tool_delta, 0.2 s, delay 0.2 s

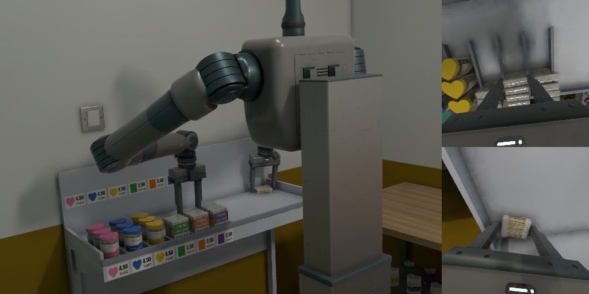R 152 612 2196, -8 97 24, -96 -1 -29, 87. L -143 562 1757, -2 100 2, 81 0 59, 66. Base. Camera 630, -1 19 98, 100 5 0

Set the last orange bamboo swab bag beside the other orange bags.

R500500501500500500495 L497499503500500500506 B500500500
